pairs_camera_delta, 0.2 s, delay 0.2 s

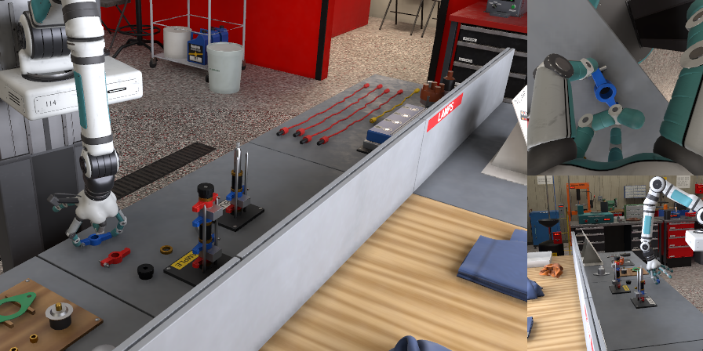R -426 142 1524, -24 69 68, 66 -40 64, 125, tips 0 -50 147, 108 -35 132, 67 92 132, -26 39 148, 20 6 93. Camera 1670, 5 -89 -44

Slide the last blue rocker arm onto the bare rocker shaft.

position x=+0 y=-6 z=-3 grip=-15 thumb thumb_x=+0 thumb_y=+18 thumb_z=-4 index index_x=+0 index_y=+0 index_z=+0 middle middle_x=+0 middle_y=+0 middle_z=+0 ring ring_x=+5 ring_y=-20 ring_z=-4 little little_x=+0 little_y=+0 little_z=+0
